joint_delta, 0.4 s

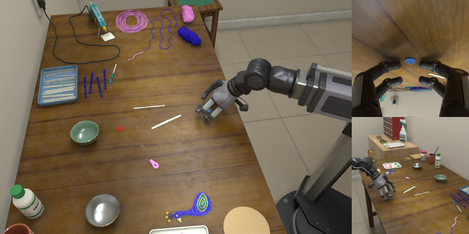R joints 76 7 7 0 -53 -90, 209 -621 764, 15 -58 -80, 97 25 0, 33, tips 18 -25 131, 18 24 131, -18 25 131, -18 -25 131. Torso joints 632. Camera 822 -301 1521, -52 -37 -77, -59 81 1

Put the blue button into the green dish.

R501503503504481499501t500500499i500501501m500500501r500500501
